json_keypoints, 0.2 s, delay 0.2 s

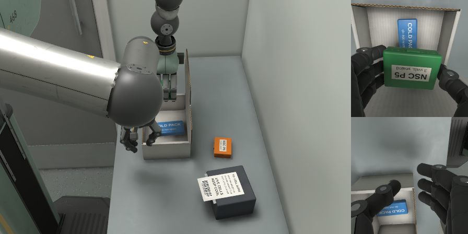R 362 -15 140, 0 0 -100, -100 -9 0, 23, tips 0 -22 145, 23 19 146, 0 19 146, -23 19 146. L 422 165 189, -2 0 -100, -6 100 0, 65, tips 0 44 145, 23 -39 146, 0 -39 146, -23 -39 146. Base. Camera 508 -710 932, -5 71 -70, 100 5 -2
{"right": {"points": [361.5, -15.8, 260.2, 383.4, -13.5, 140.3, 340.5, -17.3, 140.1], "thumb": [0.0, -21.5, 144.6], "index": [23.0, 19.2, 146.2], "middle": [0.0, 19.2, 146.2], "ring": [-23.0, 19.2, 146.2]}, "left": {"points": [424.5, 164.3, 308.5, 419.7, 207.4, 188.7, 424.6, 122.2, 188.3], "thumb": [0.0, 44.1, 144.6], "index": [23.0, -38.5, 146.5], "middle": [0.0, -38.9, 146.4], "ring": [-23.0, -39.1, 146.4]}, "base": [0.0, 0.0, 0.000]}

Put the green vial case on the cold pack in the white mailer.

{"right": {"points": [361.5, -15.8, 260.4, 383.8, -13.5, 140.5, 340.1, -17.3, 140.3], "thumb": [0.0, -21.4, 144.7], "index": [23.0, 19.6, 146.3], "middle": [0.0, 19.6, 146.3], "ring": [-23.0, 19.6, 146.3]}, "left": {"points": [425.1, 157.7, 205.8, 420.9, 193.8, 86.1, 426.9, 123.5, 85.4], "thumb": [0.0, 27.3, 142.7], "index": [23.0, -27.8, 145.4], "middle": [0.0, -29.1, 145.4], "ring": [-23.0, -28.9, 145.4]}, "base": [-0.1, 0.0, 0.000]}
